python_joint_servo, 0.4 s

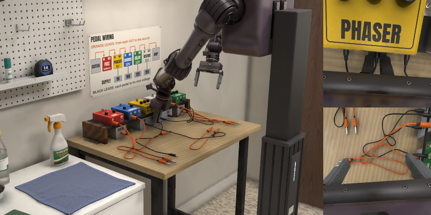R joints 37 55 -46 82 -82 2 2, 441 -271 185, -10 46 -88, 98 21 0, 110. L joints 36 1 -57 48 -27 -54 78, 559 -11 39, 31 1 -95, 1 -100 0, 10. Torso joints 915. Base. Camera -833 1639 741, 61 -74 -28, -77 -64 1
right.servo_j([0.652, 0.967, -0.806, 1.436, -1.428, 0.028, 0.034])
right.gripper.move(0.110)
left.servo_j([0.636, 0.012, -0.991, 0.831, -0.480, -0.950, 1.370])
left.gripper.move(0.010)
torso.move(0.915)
base.move(0.000, 0.000, 0.000)

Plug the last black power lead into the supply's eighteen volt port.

right.servo_j([0.644, 0.975, -0.801, 1.451, -1.424, 0.029, 0.039])
left.servo_j([0.615, 0.040, -1.009, 0.889, -0.460, -0.958, 1.381])
left.gripper.move(0.000)
base.move(0.001, 0.000, 0.000)
